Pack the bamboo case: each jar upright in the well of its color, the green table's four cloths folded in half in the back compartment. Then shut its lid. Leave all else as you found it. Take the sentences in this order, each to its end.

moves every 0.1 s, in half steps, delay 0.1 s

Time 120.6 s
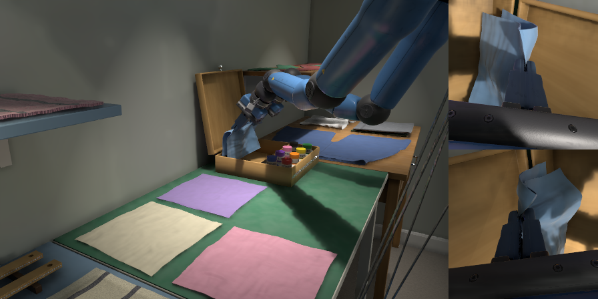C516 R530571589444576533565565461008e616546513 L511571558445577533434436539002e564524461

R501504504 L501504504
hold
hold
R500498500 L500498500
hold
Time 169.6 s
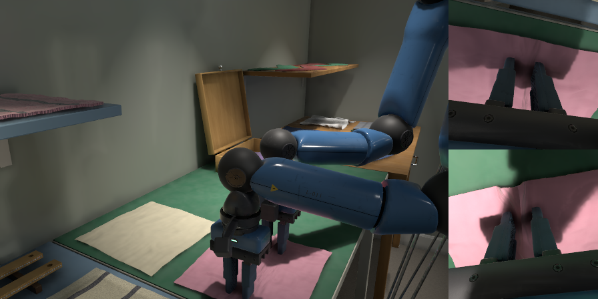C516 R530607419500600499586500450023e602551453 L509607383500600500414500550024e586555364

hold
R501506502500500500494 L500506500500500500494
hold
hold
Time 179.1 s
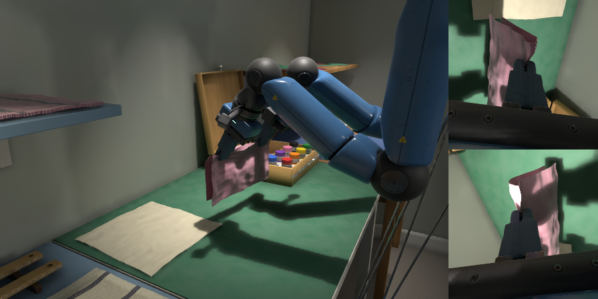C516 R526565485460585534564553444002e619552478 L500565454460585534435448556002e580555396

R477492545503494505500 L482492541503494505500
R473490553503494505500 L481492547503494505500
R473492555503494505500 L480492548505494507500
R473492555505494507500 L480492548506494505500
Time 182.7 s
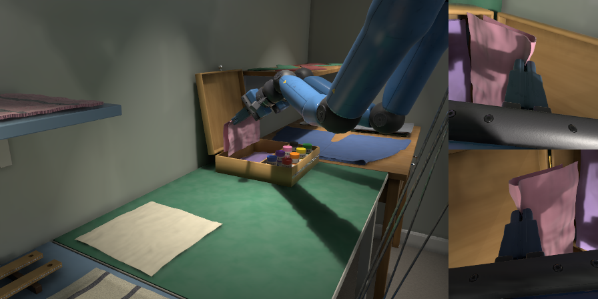C516 R531562585432562540553579468002e623550505 L510562550433562541447421532002e569536448

R494518512501502497500 L494520512499500498500
R493516515499502496500 L494516512497500495500
R493514515497500495500 L493512515498500494500
R494512516497500495500 L492512517498500494500
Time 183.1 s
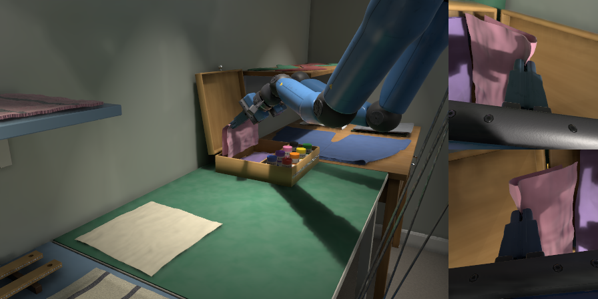C516 R530566587434563541554578467002e621549507 L509566552434563540446423533002e568534451

R494510516497500495500 L492512517497500495500
R494510516495500493500 L494510516495500493500
R494508516495500493500 L495508513495500493500
R495506513498500494500 L495506511497500495500
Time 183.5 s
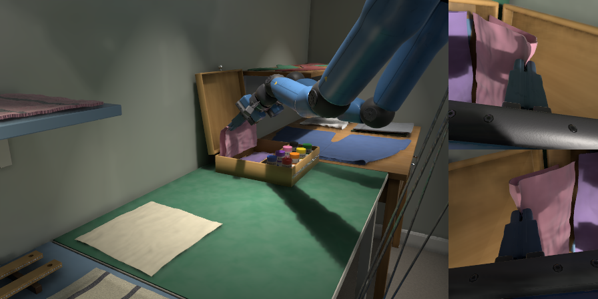C516 R528569591437568538558574465002e618547511 L507569556437568538442427535002e565529456

R497504509 L496504508
R499504506499500498500 L496502505499500498500
hold
hold
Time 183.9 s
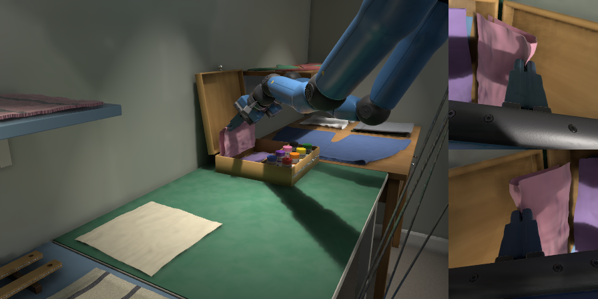C516 R528570593439570537560572464002e616546513 L506570558439570537440428536002e564525459

L502500499
hold
hold
hold
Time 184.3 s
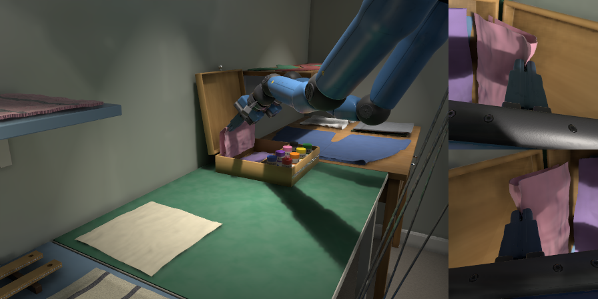C516 R528570593439570537560572464002e616546513 L507570558439570537440428536002e564525459

hold
hold
hold
hold
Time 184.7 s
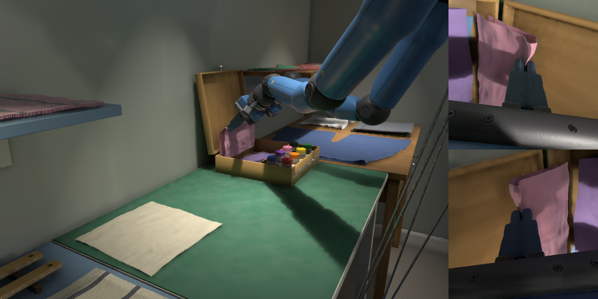C516 R528570593439570537560572464002e616546513 L507570558439570537440428536002e564525459

R500500500 L499502498
R500504500499500498500 L497504499499500498500
R498508501498500494500 L496508501498500497500
R495512503497500492500 L495510503497500495500
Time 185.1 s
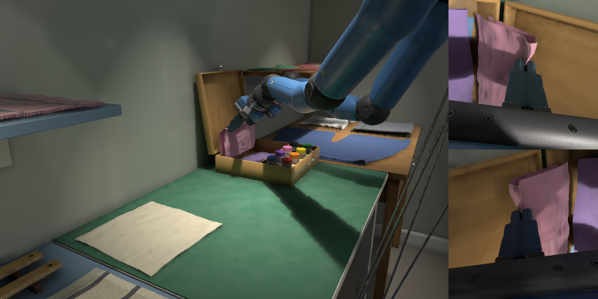C516 R528571593439571536560571463002e616546513 L506571558439571537440429537002e564525460

R495514503495500493500 L495516503494500492500
R498518501494500492500 L497518502496500491500
R502518499496500491500 L502518499496500491500
R505518497496500491500 L507518495494500492500
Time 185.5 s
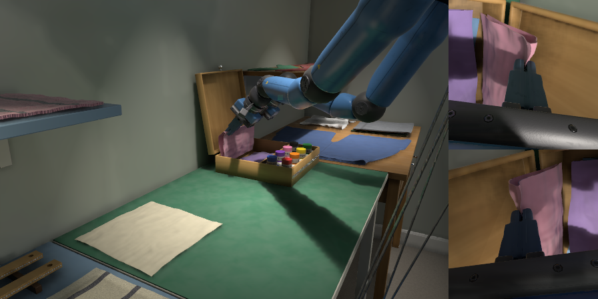C516 R527575594444576534565566461002e613544516 L505575559444575534435434539002e561521462

R510516493495500493500 L510516493494500492500
R513516491495500493500 L513516491495500493500
R518518490495500493500 L516516489495500493500
R518518490494500492500 L516518489495500493500
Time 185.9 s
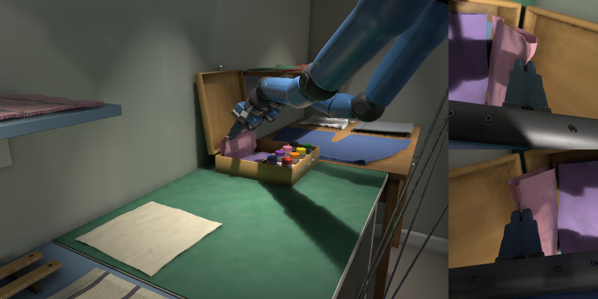C516 R529579592448580531568561459002e613544516 L508579557448580531432440541002e561520463

R518518490494502492500 L516518491495500493500
R516516491497502492500 L518516490494500492500
R516516491497500492500 L516516489494500492500
R515516490495500493500 L516516489497500492500
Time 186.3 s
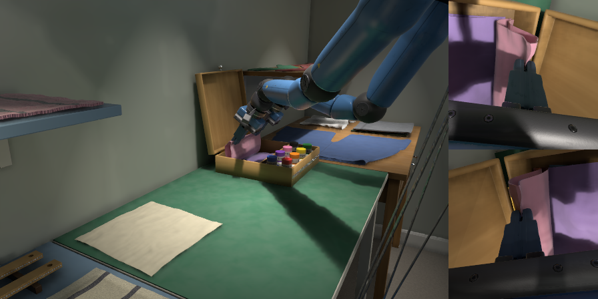C516 R533583590453583529571555457002e614544515 L511583555453584528429445543002e561520463

R518516490495500493500 L516516489497500492500
R519516489497500492500 L516516489495500493500
R519514489497500492500 L516516489495500493500
R518514490494500492500 L518516488495500493500
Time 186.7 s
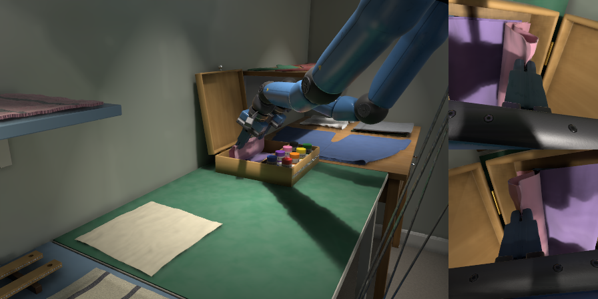C516 R536586588457587526574550455002e615545514 L515586553457587526426450545002e562522462

R518514490494500492500 L519514489494500492500
R518514490495500493500 L518514490494500492500
R519514489495500493500 L516512489495500493500
R519514489497500492500 L518514488495500493500
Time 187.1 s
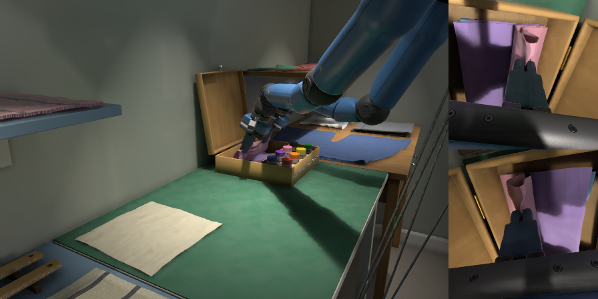C516 R540590586462590523577544454002e616546513 L519590551463590523423456547002e563522462

R519514489497500492500 L518514488495500493500
R516514489495500493500 L516514489495498493500
R518512490495500493500 L516512489495498493500
R518512490497500495500 L516510489497500495500
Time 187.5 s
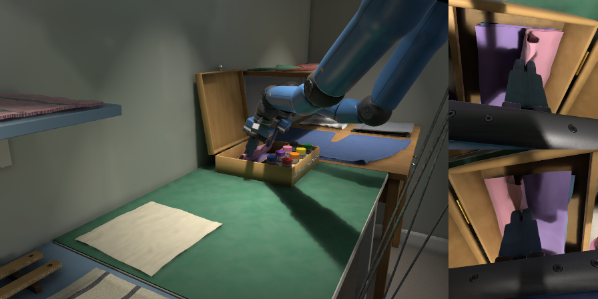C516 R544593583467592520579539452002e617546512 L523593548467592520421461547002e563523461

R518510490497500495500 L516510489497500495500
R518508490498500494500 L516510489497500495500
R516508491498500494500 L516508489497500495500
R515510490497500495500 L515510490497500495500
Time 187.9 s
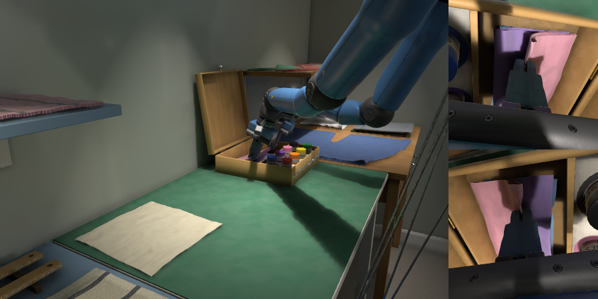C516 R548595581471594518580535452002e618547511 L527595546470594518420465548002e564525460

R516510491 L514510493
R514510493498500497500 L514510493498500497500
R512508492 L512510492
R508506494 L510508493499500498500
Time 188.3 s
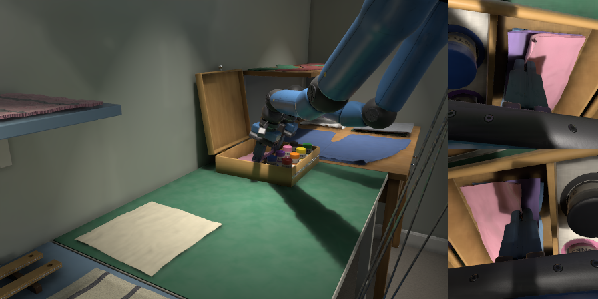C516 R551598579473595516581532451002e620548510 L530598544473595516419468549002e565526459

R505506497 L507504495
R503504498 L503502498
R502502499501500497500
hold
